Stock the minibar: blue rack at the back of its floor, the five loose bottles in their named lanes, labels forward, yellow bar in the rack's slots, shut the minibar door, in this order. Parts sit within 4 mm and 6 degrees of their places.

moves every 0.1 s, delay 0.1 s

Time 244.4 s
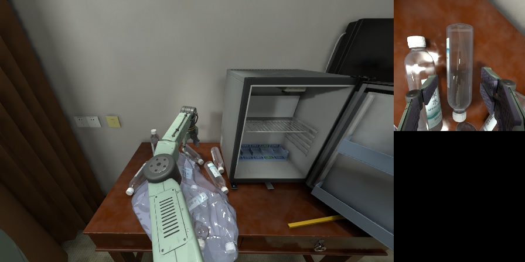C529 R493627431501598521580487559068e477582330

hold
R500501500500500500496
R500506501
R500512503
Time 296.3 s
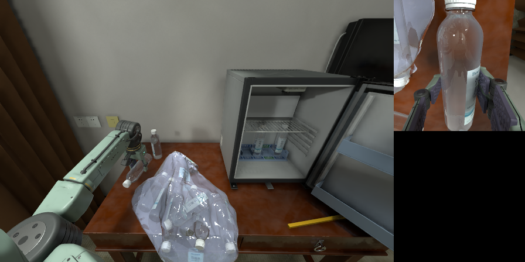C529 R430626386491598520403487518053e429582285

hold
R504490499501503503500
R509479499501506506500
R518463499502511509500
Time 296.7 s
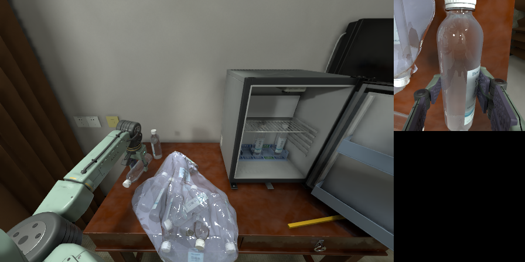C529 R431624386489597521404484521053e430580285

R527451500502516512500e504470499
R533445498502518514500e507463501
R538444497502519515500e509464501
R541448495502519514500e509468500
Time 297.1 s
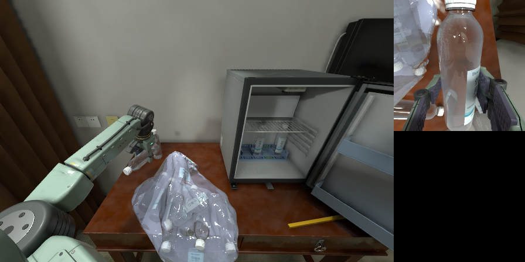C529 R442606385478594527414468540053e431569285

R544452493502520514500e510469500
R549455491502522515500e511470499
R553460488502523516500e512472499
R557468484502523517500e509486506
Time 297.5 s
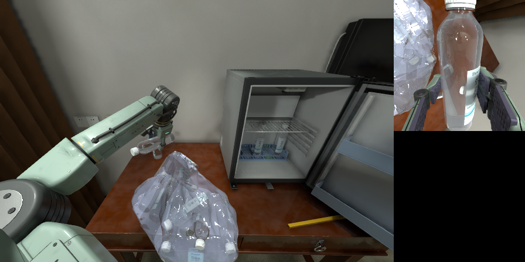C529 R461585382467586539439449561053e435556284

R558476482503523516500e508494510
R560483481503524515500e508498512
R562488479503525515500e510501517
R564494479503526514500
